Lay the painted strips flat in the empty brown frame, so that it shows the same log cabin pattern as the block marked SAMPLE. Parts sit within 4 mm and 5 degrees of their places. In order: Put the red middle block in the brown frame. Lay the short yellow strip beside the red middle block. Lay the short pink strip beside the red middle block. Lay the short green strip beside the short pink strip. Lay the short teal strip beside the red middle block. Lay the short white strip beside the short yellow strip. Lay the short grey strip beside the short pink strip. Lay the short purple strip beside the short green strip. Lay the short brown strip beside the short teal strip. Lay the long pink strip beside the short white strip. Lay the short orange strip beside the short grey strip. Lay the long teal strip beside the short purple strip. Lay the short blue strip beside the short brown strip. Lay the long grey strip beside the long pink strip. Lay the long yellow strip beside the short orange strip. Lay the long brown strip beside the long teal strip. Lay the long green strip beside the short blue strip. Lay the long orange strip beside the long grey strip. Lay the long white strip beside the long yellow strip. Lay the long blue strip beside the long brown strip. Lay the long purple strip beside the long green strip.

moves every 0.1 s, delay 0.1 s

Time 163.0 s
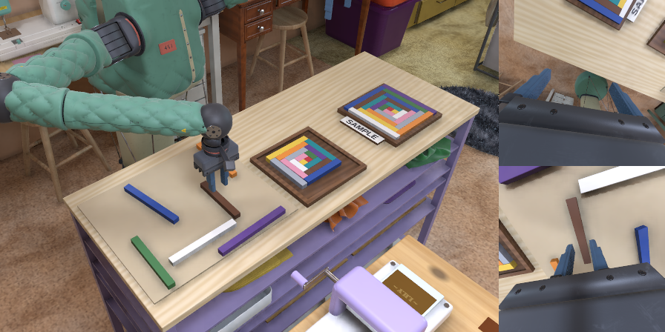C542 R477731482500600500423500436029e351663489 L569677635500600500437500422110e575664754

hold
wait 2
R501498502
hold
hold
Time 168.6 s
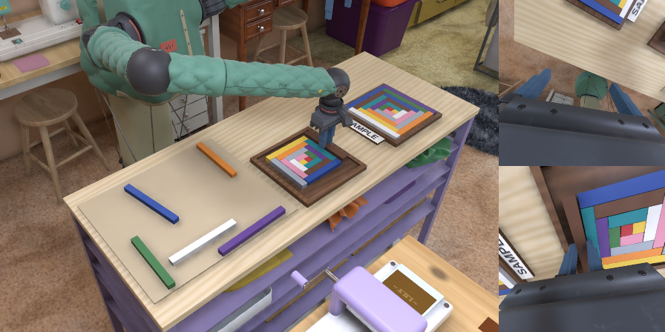C542 R555740538500600500424500435019e436653505 L569678635500600500437500422110e575664754

R499500499500500500510
hold
hold
hold
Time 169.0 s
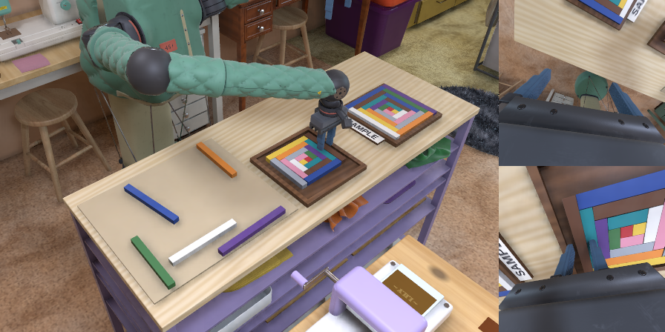C542 R555741538500600500424500435029e436654505 L569678635500600500437500422110e575664754

hold
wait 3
R498499499
hold
hold
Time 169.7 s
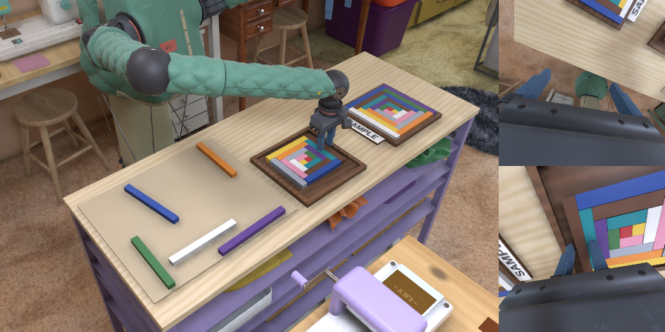C542 R555741537500600500424500435029e436654505 L569678635500600500437500422110e575664754

hold
R498489499
R495479497
R486470489
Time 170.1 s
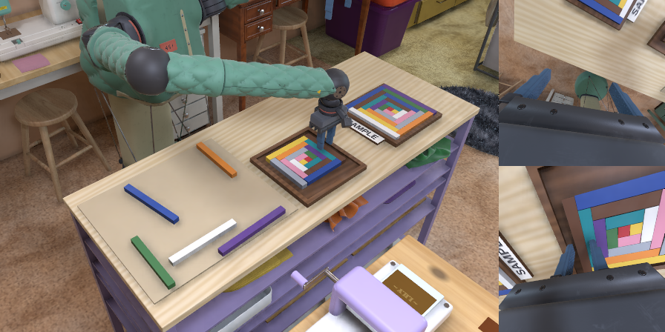C542 R555738537500600500424500435029e435653505 L569678635500600500437500422110e575664754

R475469480e477492492
R463477468e466495487
R455490462e459502483
R453498459e458509482
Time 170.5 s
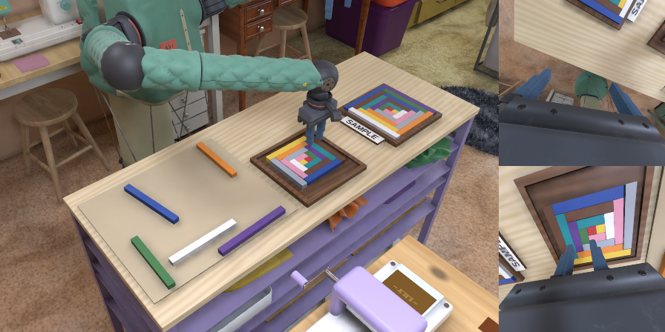C542 R543728526500600500424500435029e423648501 L569677635500600500437500422110e575663754

R453499458e457509484
R453499459e457509486
R453499459e458510488
R453498459e458511490
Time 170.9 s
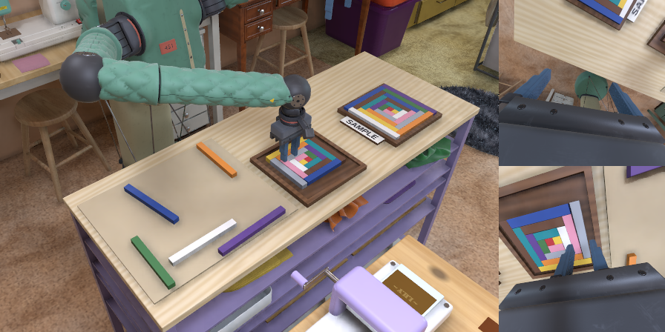C542 R525728510500600500424500435029e401651493 L569678635500600500437500422110e575664754

R453499459500501500500e458511492
R453499458e459513493
R453499458e461514494
R453499459e463514496
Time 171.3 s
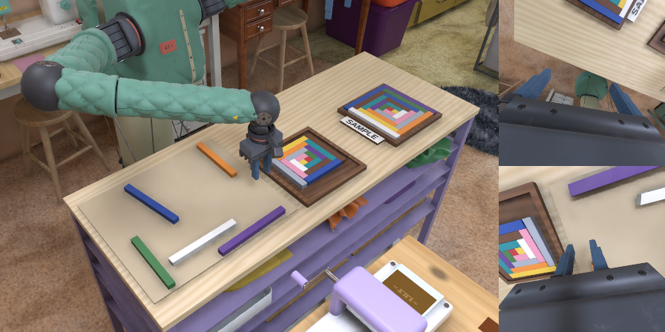C542 R506728492501600500423501436029e379655489 L569677635500600500437500422110e575664754

R454498460e464513498
R454499460e466514499
R454499460e468514500
R454499460e470514501
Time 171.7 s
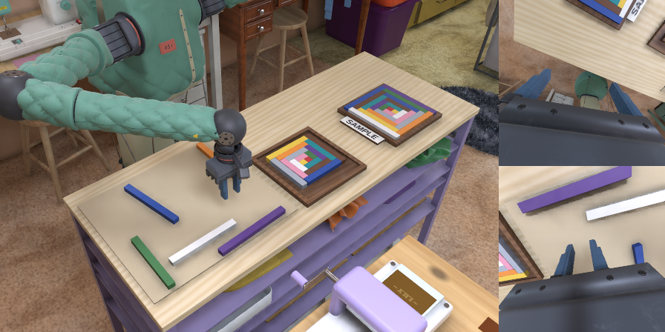C542 R483728471501600500423501436029e360660488 L569677635500600500437500422110e575664754

R454498460e472513502
R454498460e474513503
R453498459e476513503
R453499459e478514503
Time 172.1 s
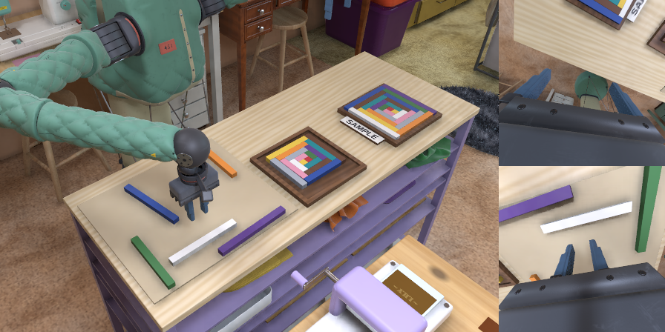C542 R466728455501600500423501436029e343667489 L569677635500600500437500422110e575664754

R455498461e482510503
R457500464e485509503
R465500470e490508502
R475503479e497505500
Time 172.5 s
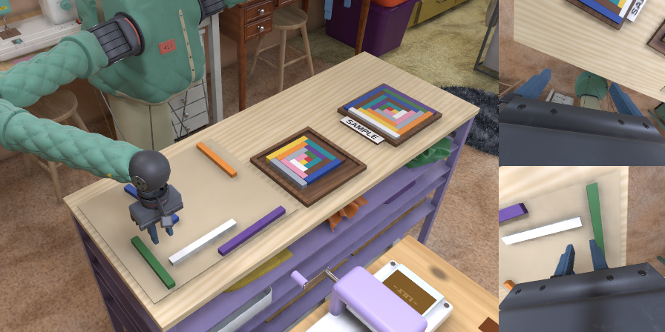C542 R445729435501600501423501436029e332672492 L569677635500600500437500422110e575664754

R484505487e501503499
R494502496
hold
R500498501
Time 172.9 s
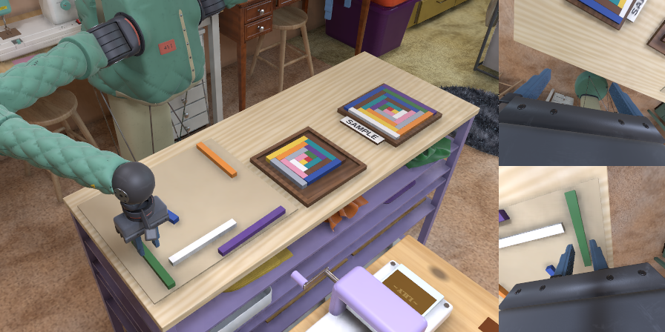C542 R439731430500600500423500436029e328675492 L569677635500600500437500422110e575664754

hold
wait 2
R501497503
hold
hold
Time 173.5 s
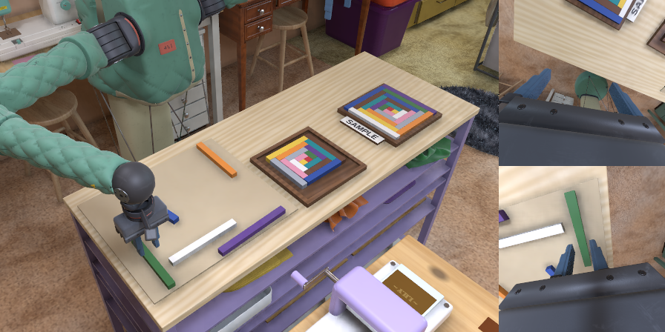C542 R439731430500600500423500436029e328675492 L569677635500600500437500422110e575664754

R500498502
hold
hold
R500509501e507506496
R500519501e507512495
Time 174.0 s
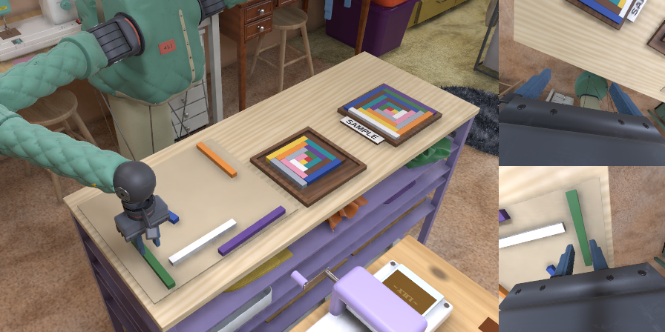C542 R439731430500600500423500436029e328675492 L569677635500600500437500422110e575664754

R499522501e505513496
R499517502e505507497
R499513502
R500508502
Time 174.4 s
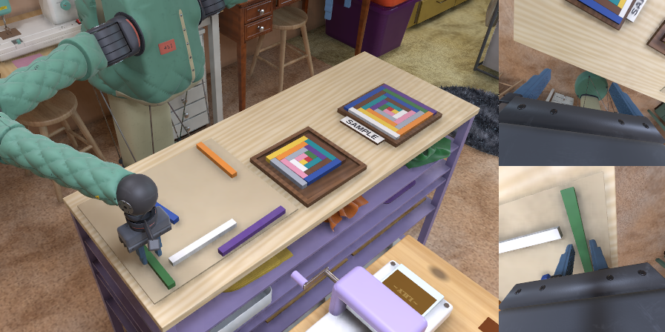C542 R439740430500600500423500436029e328679492 L569677635500600500437500422110e575664754

R500504502
R500501501
hold
hold
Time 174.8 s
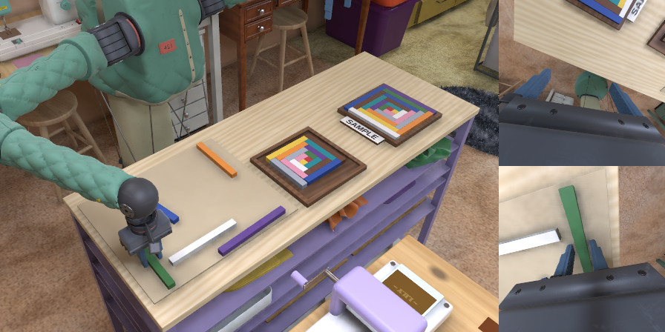C542 R439743430500600500423500436029e328680492 L569677635500600500437500422110e575664754

R500497502500500500488
hold
R500498501
hold
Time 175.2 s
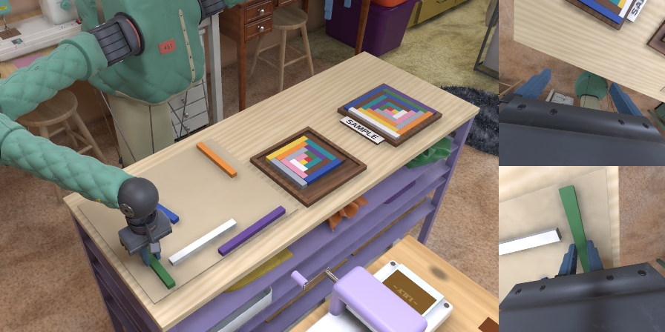C542 R439743430500600500423500436019e328680491 L569677635500600500437500422110e575664754

R500496501
R500489501
R500481501
R500478502
R500478502
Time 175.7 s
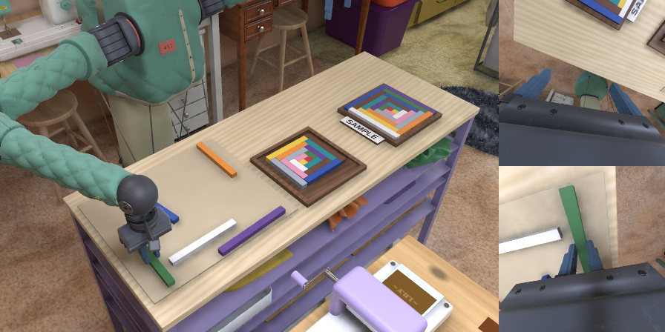C542 R439739430500600500423500436019e328680492 L569677635500600500437500422110e575664754

R500486501
hold
R499498501
hold
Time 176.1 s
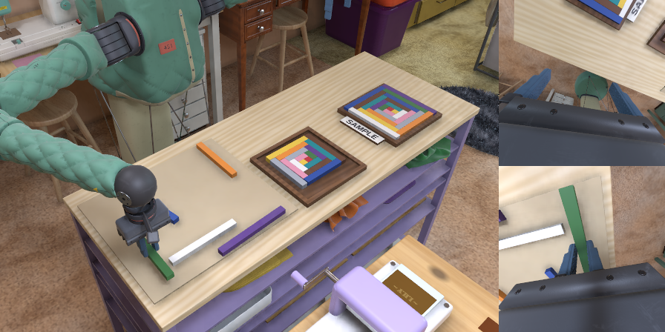C542 R439734430500600500423500436019e328679492 L569677635500600500437500422110e575664754

hold
hold
R507496506
R517493512500498500500e517492495
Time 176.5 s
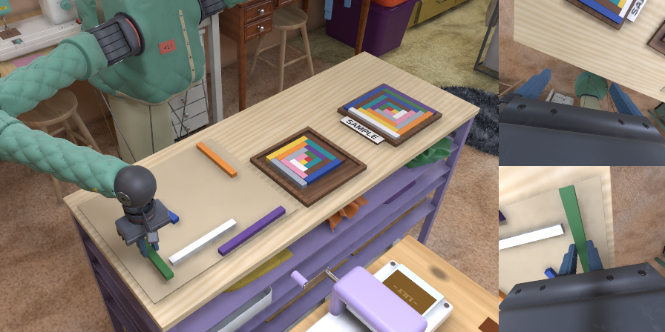C542 R439734430500600500423500436019e328679492 L569677635500600500437500422110e575664754

R530490520500493500500e523488494
R540488527500488500500e529485493
R547489532500483500500e537485491
R549492533500481500500e541486491
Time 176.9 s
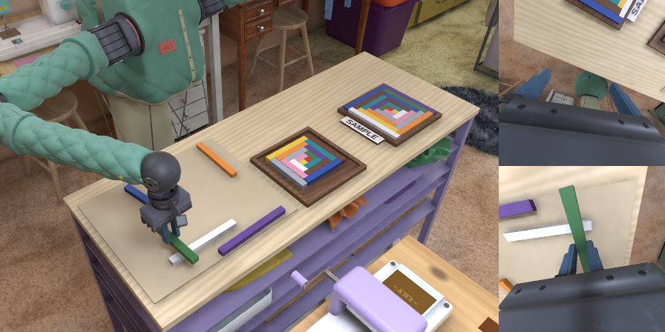C542 R454730440500600500433500426019e335674490 L569677635500600500437500422110e575664754

R551496534500479500500e542488492
R551497534500477500500e546490492
R551498534500475500500e547491493
R551498534500474499500e548490495
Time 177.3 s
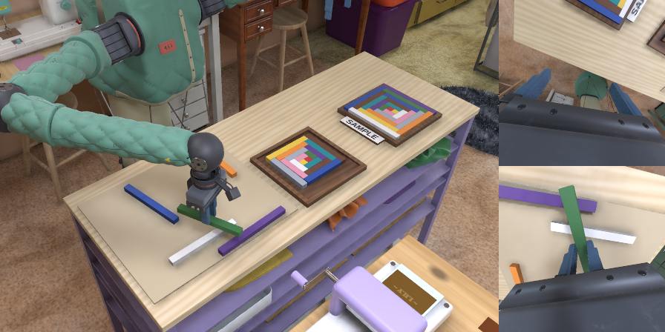C542 R476729454499600500461500408019e351669487 L569677635500600500437500422110e575664754

R552497535500474499500e551492496
R552497535500474499500e553495497
R552498534500474500500e554496499
R552499534500473500500e556497501
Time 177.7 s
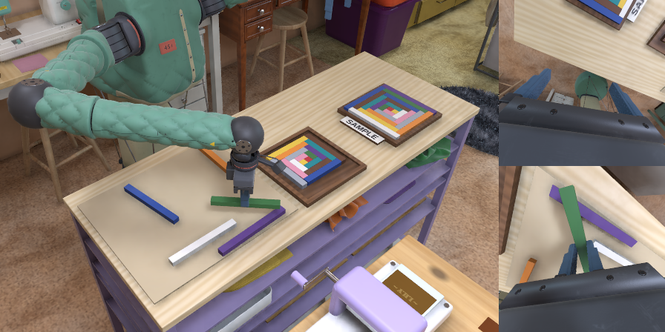C542 R498729469500600500499500400019e370665486 L569677635500600500437500422110e575664754

R551498533500475499500e555498503
R551498534500476499500e555499505
R551498534500477499500e558500507
R551498534500478500500e557503509
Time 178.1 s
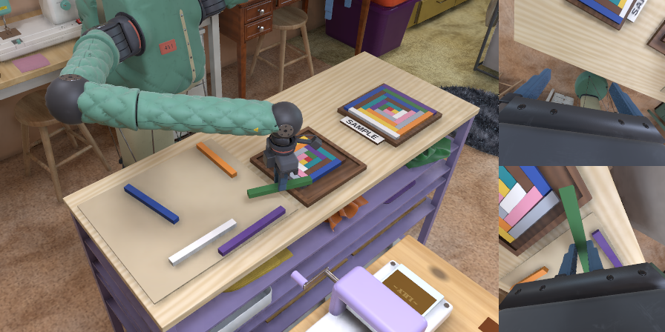C542 R518729482500600500532500405019e392663488 L569677635500600500437500422110e575664754

R549498533500480500500e557504511
R546499531500483499500e554503513
R542498527500488499500
R535500523500493499500
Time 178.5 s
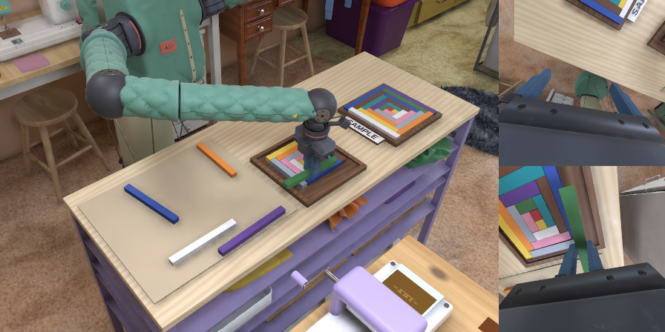C542 R542729498500600500561501421019e413662493 L569678635500600500437500422110e575664754

R526504518500496499500
R519509513e528508509
R512515508
R506518505
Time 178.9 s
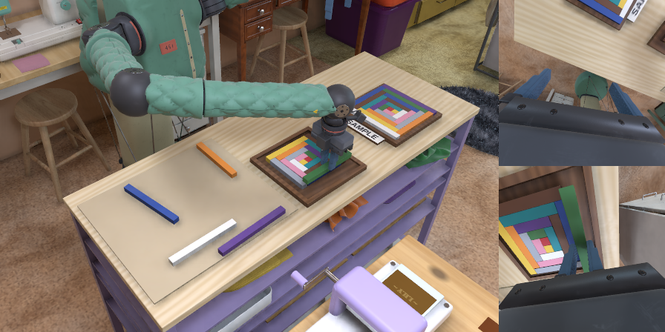C542 R554732506500600501565500424019e426663497 L569678635500600500437500422110e575664754

R501516503
R498511503
R496508502
R497505501
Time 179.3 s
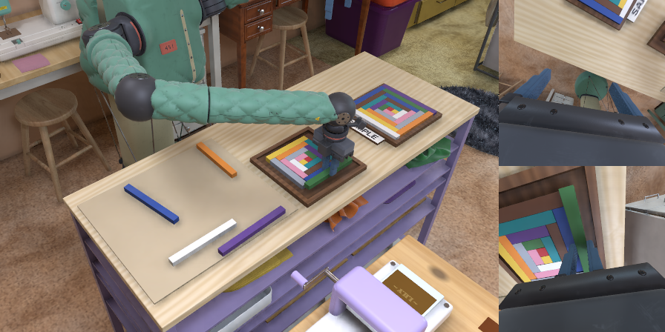C542 R555739507500600501565500424019e428667497 L569678635500600500437500422110e575664754

R498501500
R498500501499500500510
hold
R499498500
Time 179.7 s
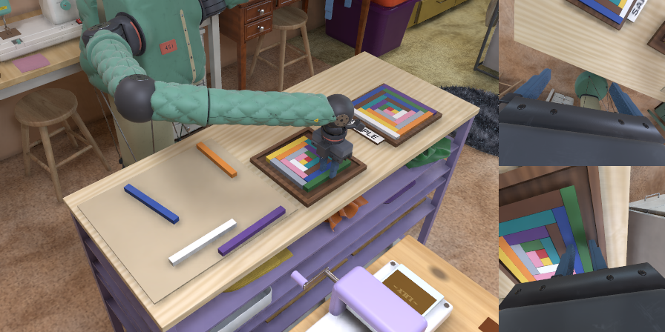C542 R554741508500600500565500424029e428668497 L569678635500600500437500422110e575664754

hold
hold
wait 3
R498499499
R497499498
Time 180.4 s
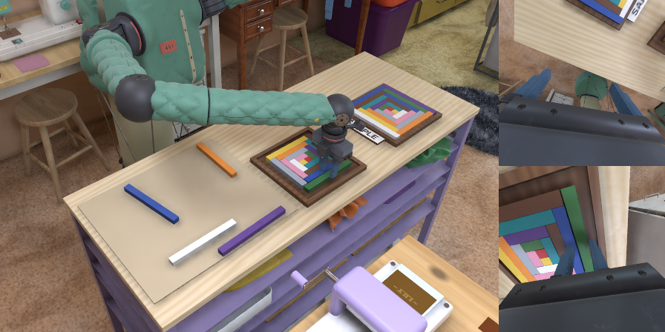C542 R554741508500600500565500424029e428668497 L569678635500600500437500422110e575664754

hold
hold
hold
R498490501500501500500e507498503
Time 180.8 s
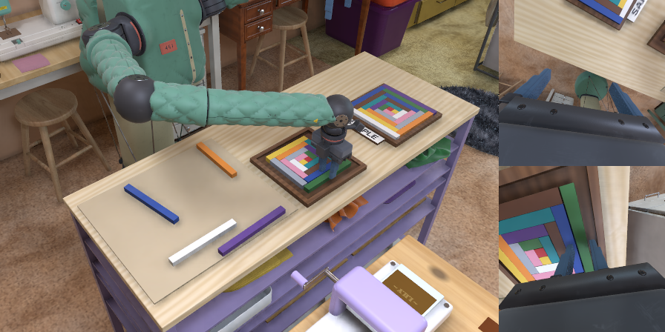C542 R554741507500600500565500424029e428668497 L569678635500600500437500422110e575664754

R495480501500503500500e503493503
R483470504500510500500e491487500
R469468506501518500500e478485496
R458476509501523500500e469487493
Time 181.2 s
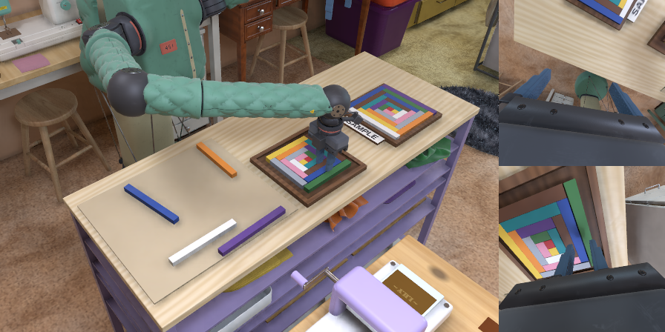C542 R549732508500600500556500417029e424663496 L569678635500600500437500422110e575664754

R452489511500527500500e464492491
R451497511500528500500e464496491
R453499510500528500500e465496493
R455500510501528501500e467497494
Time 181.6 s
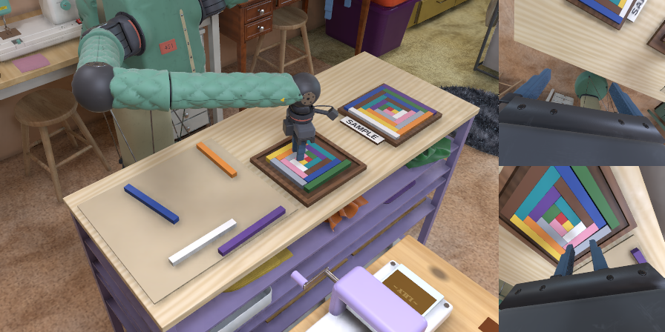C542 R530728512501600499520499402029e407657492 L569677635500600500437500422110e575664754

R456500510501528501500e468498495
R456499510501528500500e468499496
R456499510500528500500e468500497
R455499510500528501500e467500498
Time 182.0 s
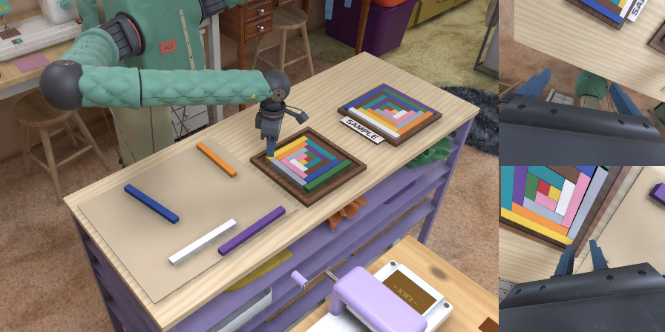C542 R511728516501600500478500402029e390654490 L569678635500600500437500422110e575664754

R454499511501527501500e466500499
R450499511501528500500e461502500
R448498512500527500500
R450500512500523501500
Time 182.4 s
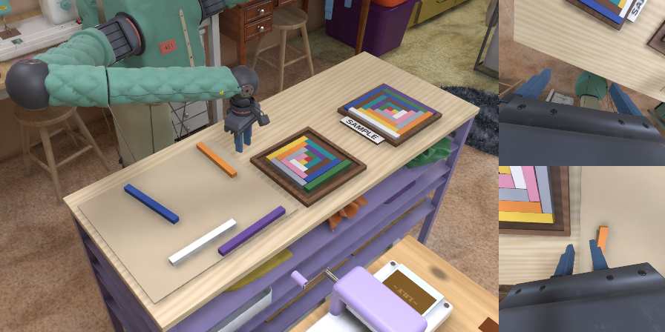C542 R490728521501600500440500420029e371654489 L569677635500600500437500422110e575664754

R453502511501519501500
R467505508501510500500e474509501
R479506505
R491503502
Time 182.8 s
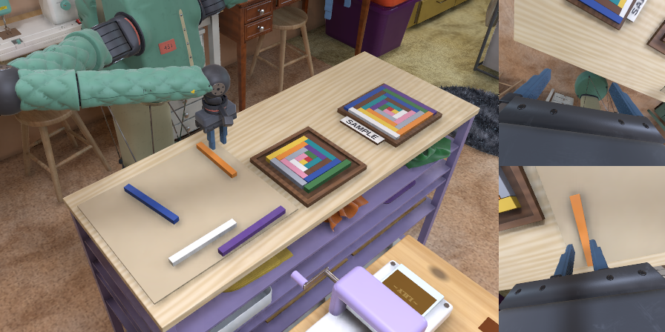C542 R473730524501600500424501435029e353658490 L569677635500600500437500422110e575664754

hold
R499499501
hold
hold
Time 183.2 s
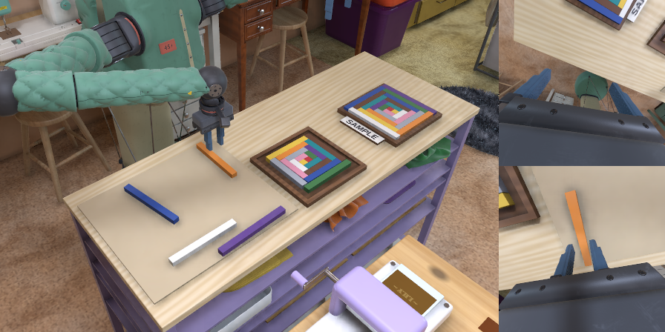C542 R472730524500600500424500435029e351659490 L569678635500600500437500422110e575664754

hold
R500499501
R501499502
hold
hold
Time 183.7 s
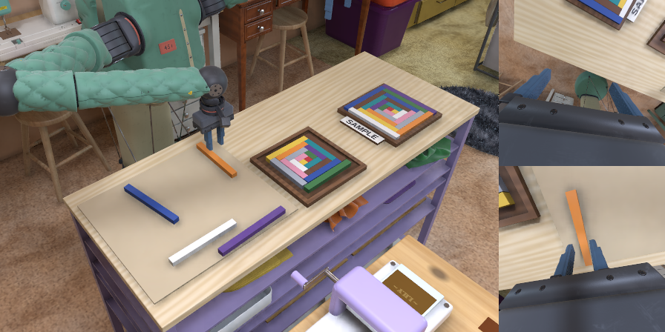C542 R472730525500600500424500435029e351659490 L569677635500600500437500422110e575664754

hold
R499509501
R499520501
R499522500
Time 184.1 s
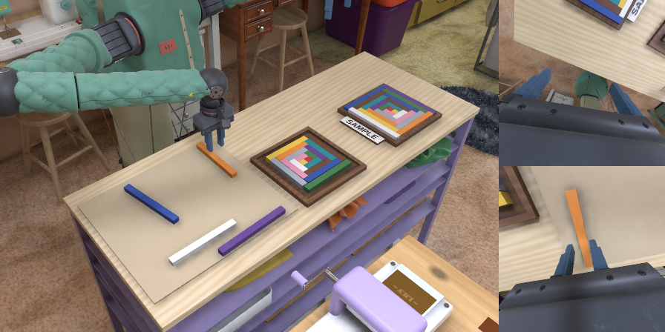C542 R472733525500600500424500435029e352660490 L569677635500600500437500422110e575664754

R499519500
R499514501e508502498
R499509501
R499504500
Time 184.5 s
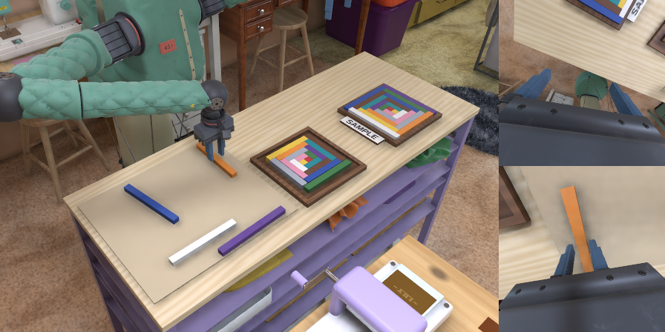C542 R472741525500600500424500435029e353662489 L569677635500600500437500422110e575664754

hold
hold
R500499501500500500488
hold
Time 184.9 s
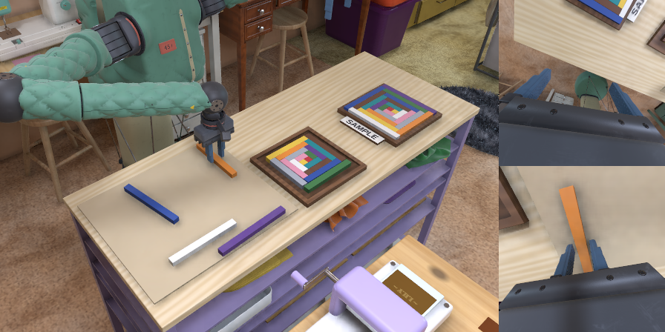C542 R472742525500600500424500435029e353663488 L569677635500600500437500422110e575664754

hold
hold
R499497500
R499490500
R499482501
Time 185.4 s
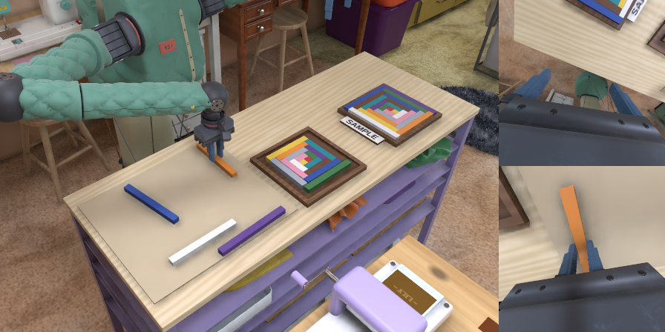C542 R472742525500600500424500435019e353663488 L569677635500600500437500422110e575664754

R499478501
R499479501
R499487501
hold
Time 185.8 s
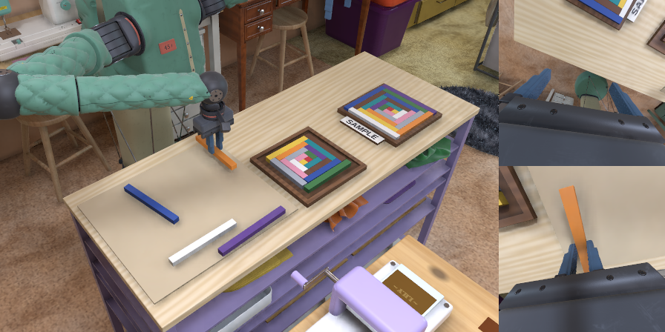C542 R472735525500600500424500435019e352661489 L569677635500600500437500422110e575664754

hold
hold
hold
R507496498
R516493494e521491499
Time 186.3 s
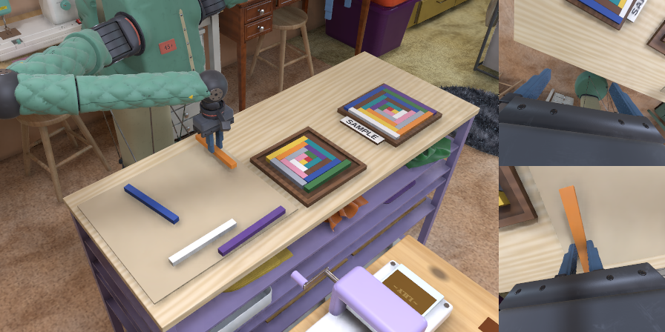C542 R472734525500600500424500435019e352661489 L569677635500600500437500422110e575664754

R528491489e532488499
R539489484e541487499
R547491481e548489499
R551493479e552491500
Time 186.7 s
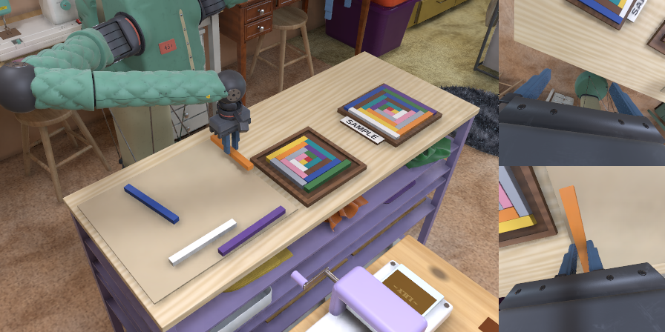C542 R487730519500600501424500435019e363656489 L569678635500600500437500422110e575664754

R550496480
R547498481
R540499483
R534500486e538501503
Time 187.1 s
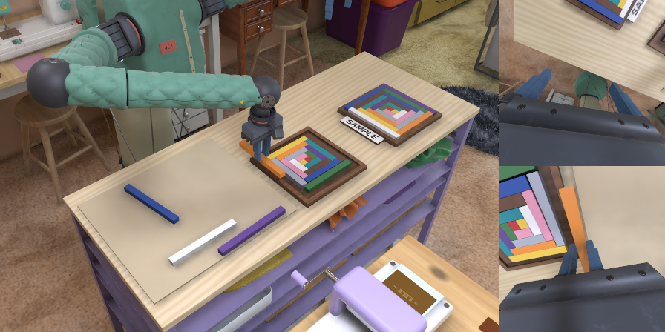C542 R508729511499600501424500435019e383653490 L569678635500600500437500422110e575664754

R526504489e532501503
R519508492
R512514494
R507517497
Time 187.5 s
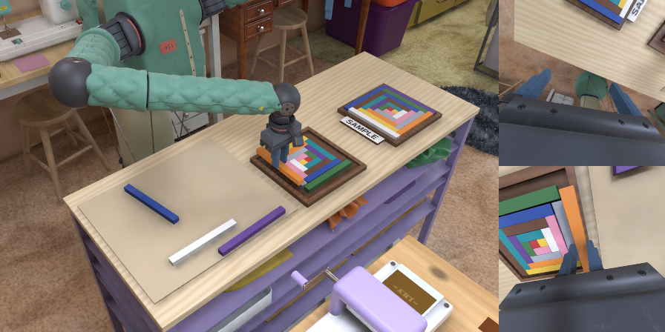C542 R519731507500600501424500435019e394653491 L569677635500600500437500422110e575664754

R503515499
R502510501
R501505503
R500502503
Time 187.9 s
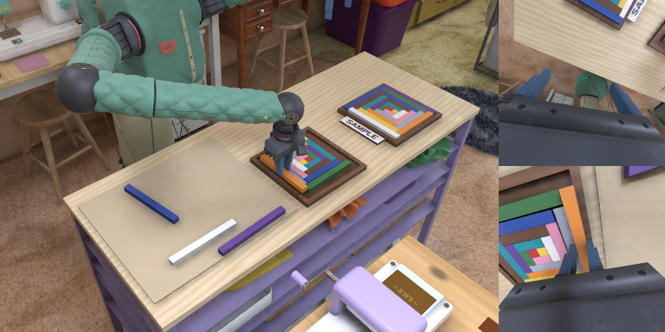C542 R522738506500600500424500435019e398657491 L569678635500600500437500422110e575664754

R500500501
R500500501
hold
hold
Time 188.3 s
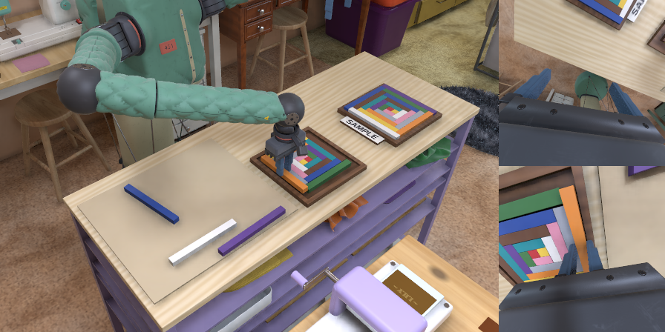C542 R522739507500600500424500435019e399657491 L569677635500600500437500422110e575664754

hold
hold
hold
R498498499
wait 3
R499499500
R500499499
R499500499
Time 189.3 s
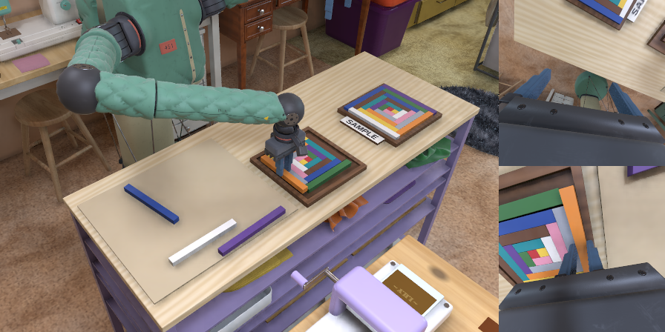C542 R522739507500600500424500435019e398657490 L569678635500600500437500422110e575664754

hold
R499500500
R499500500
R499501500
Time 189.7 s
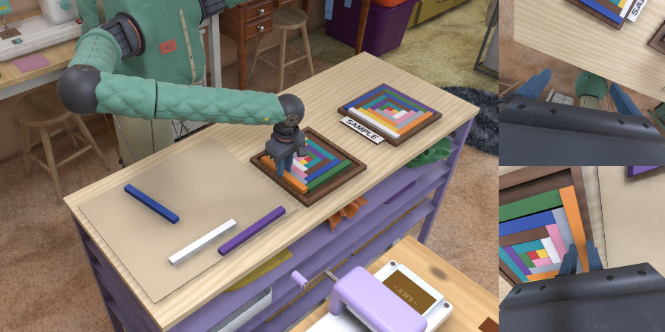C542 R522740506500600500424500435019e399658490 L569678635500600500437500422110e575664754

R499500500500501500510
hold
hold
hold
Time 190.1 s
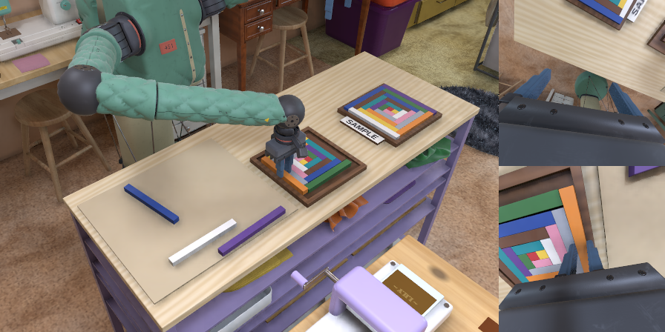C542 R522740506500600500424500435023e399658490 L569678635500600500437500422110e575664754

hold
hold
R498490500500499500500e505497502
R496481497500497500500e501494502
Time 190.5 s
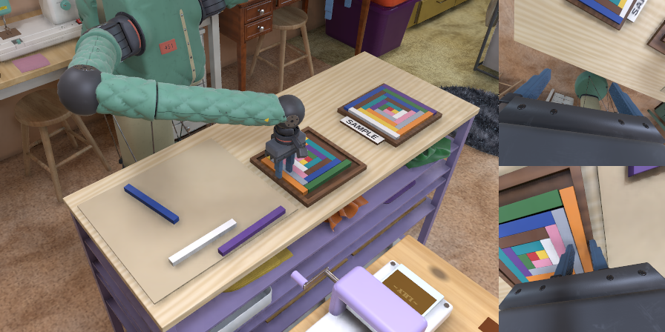C542 R522740506500600500424500435029e399658490 L569678635500600500437500422110e575664754

R488471489500489500500e491495500
R479469479500481500500e481500497
R471477470500476500500e474506495
R468491466500474500500e473512494
